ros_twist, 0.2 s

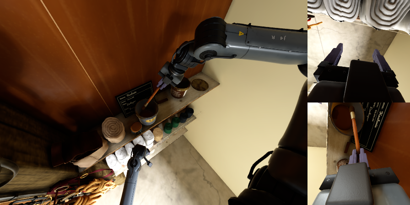R 521 -289 1504, 42 19 -89, 78 43 46, 10. L 389 -51 982, 0 0 -100, 0 -100 0, 94. Camera 222 -42 1868, 50 -34 -80, -56 -83 0

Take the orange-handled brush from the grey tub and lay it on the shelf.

right_twist: {linear: {x: -0.029, y: -0.137, z: 0.066}, angular: {x: 0.44, y: 0.32, z: -0.37}}
right_gripper: {position: 0.000}
left_twist: {linear: {x: 0.000, y: 0.000, z: 0.000}, angular: {x: 0.00, y: 0.00, z: 0.00}}
left_gripper: {position: 0.094}
